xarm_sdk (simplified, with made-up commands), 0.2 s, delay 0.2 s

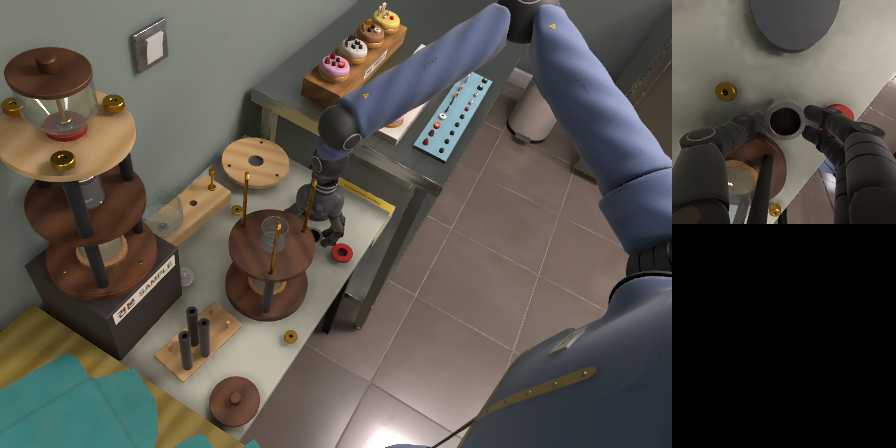R 708 -158 798, 0 0 -100, -82 -57 0, 49, tips 0 -36 176, 15 35 178, -15 36 178. Camera 298 517 1816, 29 -56 -77, -75 -64 18
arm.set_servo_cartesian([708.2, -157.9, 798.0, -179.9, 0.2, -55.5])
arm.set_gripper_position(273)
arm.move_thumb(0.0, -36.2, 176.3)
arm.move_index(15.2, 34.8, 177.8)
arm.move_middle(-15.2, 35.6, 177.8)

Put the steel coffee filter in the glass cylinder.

arm.set_servo_cartesian([708.3, -158.5, 811.4, -179.9, 0.2, -55.5])
arm.set_gripper_position(189)
arm.move_thumb(0.0, -26.2, 174.3)
arm.move_index(15.2, 27.6, 176.3)
arm.move_middle(-15.2, 28.4, 176.0)
